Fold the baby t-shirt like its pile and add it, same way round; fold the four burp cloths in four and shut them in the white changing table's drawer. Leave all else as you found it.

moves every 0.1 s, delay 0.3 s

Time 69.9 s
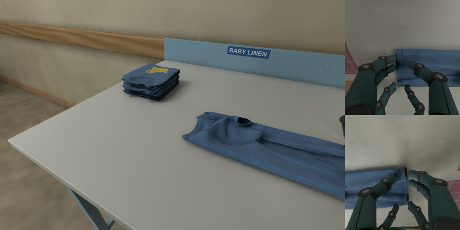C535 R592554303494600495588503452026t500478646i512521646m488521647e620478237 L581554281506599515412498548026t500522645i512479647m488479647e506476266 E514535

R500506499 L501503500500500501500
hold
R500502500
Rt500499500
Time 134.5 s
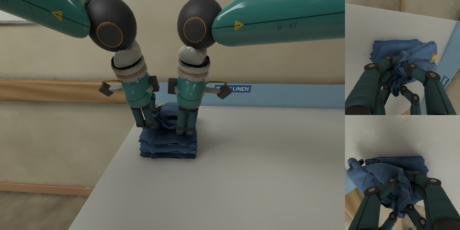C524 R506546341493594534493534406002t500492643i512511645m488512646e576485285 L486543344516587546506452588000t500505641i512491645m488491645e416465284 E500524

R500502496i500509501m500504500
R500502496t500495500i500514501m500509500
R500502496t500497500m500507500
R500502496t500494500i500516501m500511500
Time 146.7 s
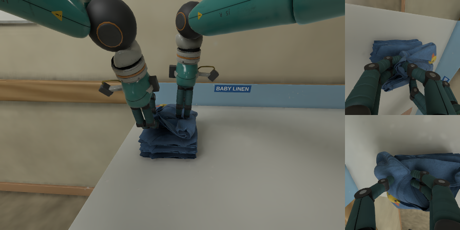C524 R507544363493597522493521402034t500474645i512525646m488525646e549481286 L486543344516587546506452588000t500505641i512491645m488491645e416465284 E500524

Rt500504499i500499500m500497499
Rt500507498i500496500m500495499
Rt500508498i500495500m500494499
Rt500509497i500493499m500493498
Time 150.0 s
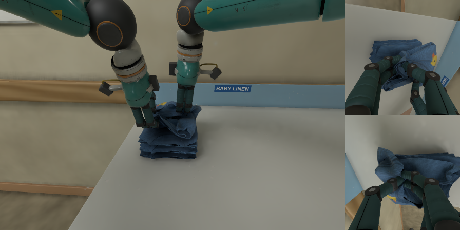C524 R507540359493596528493527404000t500494643i512506644m488507645e560480287 L486543344516587547506452588000t500505641i512491645m488491645e416465284 E500524

R500493492501507500500
R500493491501507500500
R499493490502506499500
R499494489502507499500
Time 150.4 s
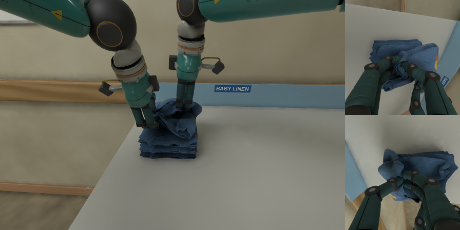C524 R507536356494595532488531406000t500494643i512506644m488507645e565478287 L486543344516587547506452588000t500505641i512491645m488491645e416465284 E500524

R500496488501507500500
R500497489501506500500
R500499493
hold
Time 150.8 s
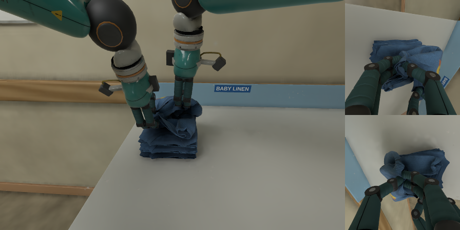C524 R507533352498594535479533408000t500494643i512506644m488507645e568477287 L486543344516587546506452588000t500505641i512491645m488491645e416465284 E500524

R500501500
hold
hold
hold
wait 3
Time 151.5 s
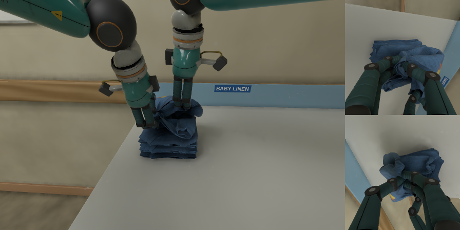C524 R507532350499594535475534409000t500494643i512506644m488507645e569477287 L486543344516587546506452588000t500505641i512491645m488491645e416465284 E500524

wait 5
R496497500500500507500
R491494501500500513500
R491494502500500516500
R491496502500499517500
R492498501500499517500
R493499501500500516500
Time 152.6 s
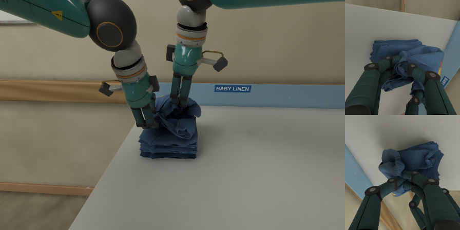C524 R504530350488593535471531409000t500494643i512506644m488507645e572478286 L486543344516587546506452588000t500505641i512491645m488491645e416465284 E500524

R494499501500500516500
R495500501500499516500
R497501501500499516500
R498501500500500516500
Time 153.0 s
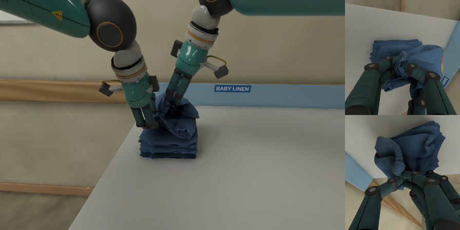C524 R500529351465587535465523409000t500494643i512506644m488507645e579483284 L486543344516587546506452588000t500505641i512491645m488491645e416465284 E500524

R500502499500500511500
R501503498
R499506497500500502500
R499508497500500502500
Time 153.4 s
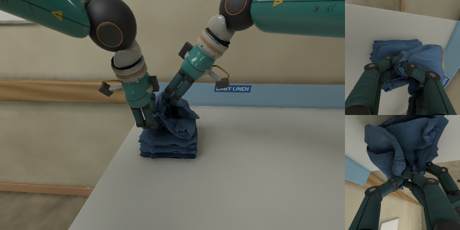C524 R499529351446577535461514409000t500494643i512506644m488507645e585490281 L486543344516587546506452588000t500505641i512491645m488491645e416465284 E500524

R500511496
R500512495500500501500
R499514494500500502500
R500514494
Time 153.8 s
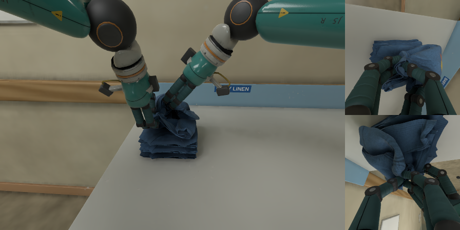C524 R499532350443575535461513409000t500494643i512506644m488507645e587493279 L486543344516587546506452588000t500505641i512491645m488491645e416465284 E500524

R500509496500500501500
hold
hold
hold
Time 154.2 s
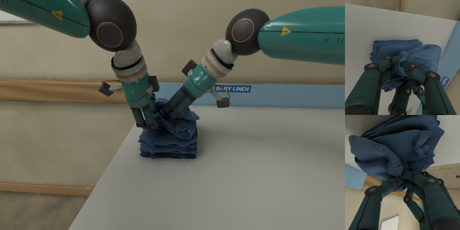C524 R499537347442574535460512409000t500494643i512506644m488507645e589497277 L486543344516587546506452588000t500505641i512491645m488491645e416465284 E500524

hold
R503503498500500498500
R505506496500500496500
R506506496500500496500
R506505496499500496500
R507505496499500495500
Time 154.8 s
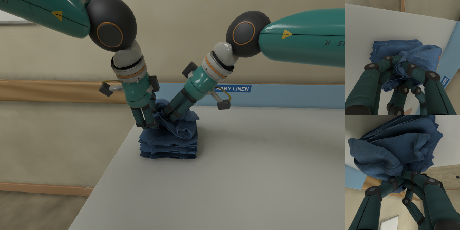C524 R499538347443574535461513409000t500494643i512506644m488507645e589497277 L486543344516587546506452588000t500505641i512491645m488491645e416465284 E500524

R506504496500500495500
R506504496500500494500
R506504496499500492500
R505503497499500492500
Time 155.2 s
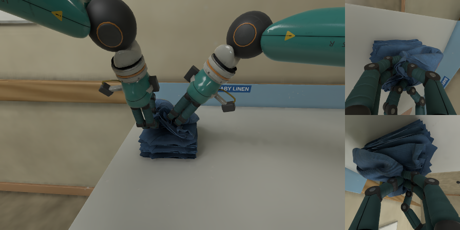C524 R502541345448578535462515409000t500494643i512506644m488507645e590497277 L486543344516587546506452588000t500505641i512491645m488491645e416465284 E500524

R504502497499500492500
R505502497499500491500
R505501497500500491500
R505501497500500492500
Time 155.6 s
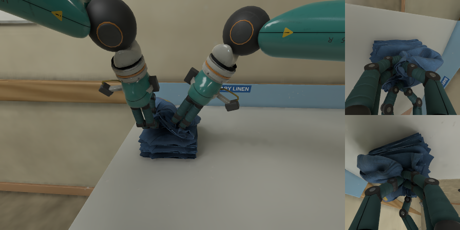C524 R505542343457584534463518409000t500494643i512506644m488507645e590494278 L486543344516587546506452588000t500505641i512491645m488491645e416465284 E500524

R505502497499500493500e496491504
R504500499499500495500
R502500500
hold
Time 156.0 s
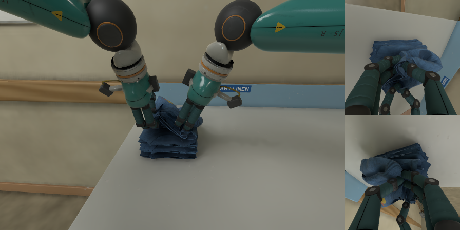C524 R507543342468589533466522409000t500494643i512506644m488507645e588491279 L486543344516587546506452588000t500505641i512491645m488491645e416465284 E500524

hold
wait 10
R500501500497499496500 L499502498496500501500
R500502501494499492500 L498504496492500501500
R499502502493499490500 L498504495490500501500
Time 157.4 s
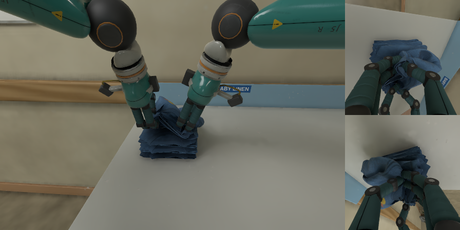C524 R508543342471590533467522408000t500494643i512506644m488507645e587489280 L486543344516587546506452588000t500505641i512491645m488491645e416465284 E500524

R499503501494499490500 L499504494490500501500
R499502499496499494500t500509495i500494497m500492496 L500503495494500500500t500486493i500514494m500514494
R500501497t500499500i500502501m500501500 L499502496t500501500i500502499m500502499
R500500497t500488502i500511502m500511501 L499501496t500513503i500492501m500492501
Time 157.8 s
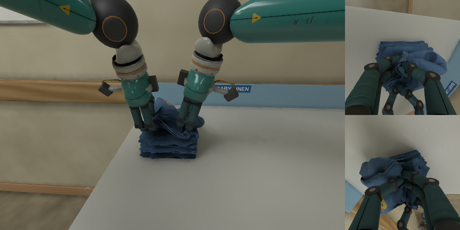C524 R508544342481595525470518406000t500494643i512506644m488507645e581487283 L486545342514592536507463593000t500505641i512491645m488491645e417465285 E500524

R500500497t500490503i500509503m500509502 L500500497t500513504i500493502
R500501497t500484503i500514502m500513502 L500501497t500517504i500487502m500487502
R500501497t500491502i500507501m500505501 L500501497t500512502i500494501m500493501
R500500497t500488500i500512500m500508500 L500501496t500514501i500493500m500493501
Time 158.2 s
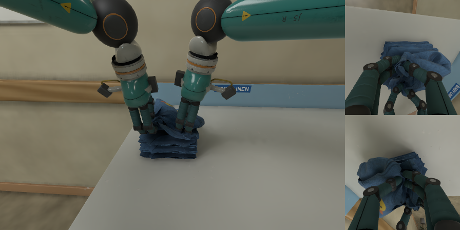C524 R507545341484596522472517406007t500488644i512511646m488512645e578486284 L485545340515593533507466594007t500512643i512487646m488488646e417465285 E500524

R500500497t500497499i500509500m500503499 L500501496m500497500
R500501497t500496499i500514500m500507500 L499501497t500510500i500492500m500494500
R500501497i500512500 L499501497t500507499i500491500
R499500496t500495500i500515500m500507500 L500501497t500502499i500488500m500494500
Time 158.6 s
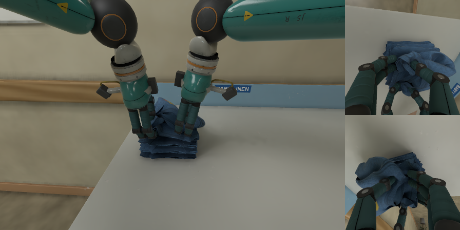C524 R507545339484596522472517406029t500474646i512520646m488521647e578486284 L485546339515593533506466594033t500528646i512479647m488478647e417465284 E500524

R499500496i500513501 L500501496t500497499i500488500
R499500497 L499501491498500500500t500496500i500489501
R500499497 L499501487496500500500i500491501
R500497496i500505501 L500501486496500500500
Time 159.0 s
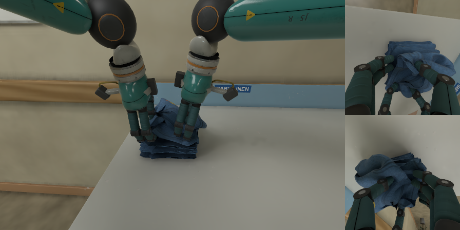C524 R507545338484596522472517406042t500471645i512531645m488528647e579486284 L485546338514593533507466594045t500535645i512473645m488472647e416465284 E500524

R499495496t500503500i500501501m500498500 L499500488496500501500i500503500
R499493497t500507499i500495500m500495499 L499499490496500501500i500505500
R500491498500499499500t500511498i500490499m500491499 L499498492496500500500i500505500
R501489499499496498500t500497500i500495500m500502500 L499496493496500500500i500503500
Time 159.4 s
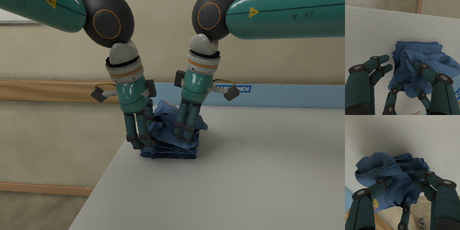C524 R507544336484596522472517406047t500469645i512536646m488530646e580486283 L485546332514595528507471595047t500531645i512464646m488471647e415465284 E500524

R501486499499493496500t500493501 L498492494497500500500
R502483499498492495500 L497485496498500500500
R502481499498491495500 L497481497498500500500i500501500
R502481499498491495500 L497480497497500500500
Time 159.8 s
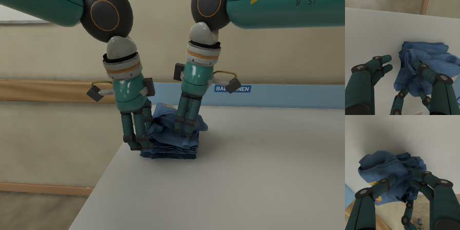C524 R507540335485597521476517404036t500474645i512530646m488526646e580484284 L484545328514596523507476597045t500531645i512469646m488471647e414464284 E500524

R502482499498492496500t500495500i500504500m500505500 L498480498497500501500t500504500i500496500m500495500
R502483500498495497500t500492500i500508500m500509500 L499480501t500508500i500492500m500491500
R502483502 L500481503499500500500
R502485504 L501482505498500500500
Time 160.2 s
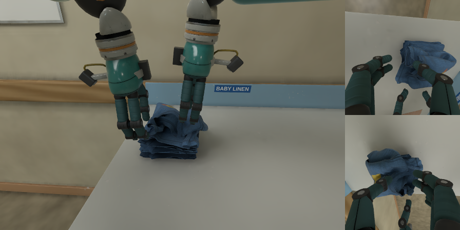C524 R508532335490598517490516402044t500469645i512530646m488530646e578478285 L483537327514597519507480598044t500531645i512470646m488470647e412460282 E500524

R502485505t500498500 L502482507e505489501
R503485506 L502482510499500500500
R503486508 L503481512499500500500
R502485510 L503480514499500500500
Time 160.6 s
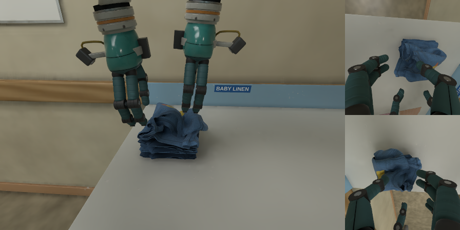C524 R509524336491598515493515401059t500462645i512537646m488538646e577474286 L483528328513598517507482598059t500539645i512462646m488462647e412456282 E500524

R502487510 L504481516498500500500
R502487511 L504481518
R502488511 L505482518499500500500
R502493507 L503489511
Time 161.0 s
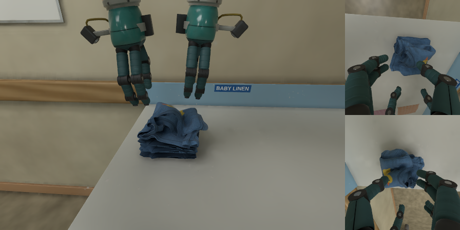C524 R510518339491598515493515401060t500461645i512538646m488538646e576470287 L484520334513598515507484598060t500539645i512462646m488462647e416452283 E500524

hold
hold
R499500500
hold
